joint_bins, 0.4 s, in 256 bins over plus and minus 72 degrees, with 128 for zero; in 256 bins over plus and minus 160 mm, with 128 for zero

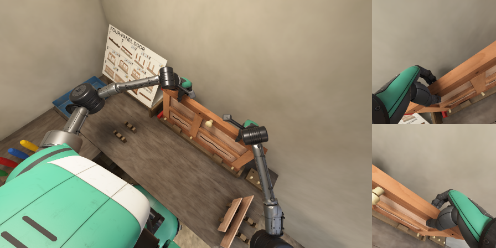R joints 89 47 -67 98 62 -84 47, 577 -187 334, 0 1 -100, 100 -1 0, 26, tips 14 23 127, 23 65 124, 6 65 125, -9 40 62, -20 40 55. L joints 85 38 -63 95 56 -88 49, 581 131 333, 1 0 -100, -100 1 -1, 26, tips 12 -23 127, 23 -64 124, 6 -65 123, -10 -40 61, -21 -40 55. Torso joints 307. Base. Camera 139 -117 964, 45 21 -87, 59 -80 12

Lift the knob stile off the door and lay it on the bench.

134 129 133 132 133 118 128 30 128 128 128 128 128 128 128 128 128 128 128 128 128 128 128 134 129 133 132 133 118 129 28 128 128 128 128 128 128 128 128 128 128 128 128 128 128 128 128 128 128 128
